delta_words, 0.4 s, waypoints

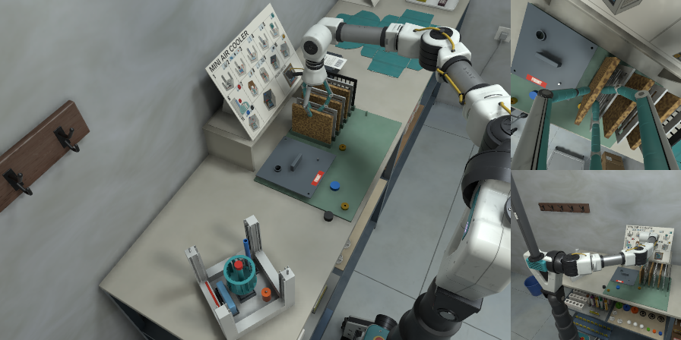R 134 1057 1120, 1 100 0, 51 0 86, 25, tips 0 -20 199, 16 9 199, -17 10 198. Base. Camera 1217, -5 78 63, 100 7 0

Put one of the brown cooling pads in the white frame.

R down 1 tipaway 0 open 5t500498501i503502501m498501501 B500500500
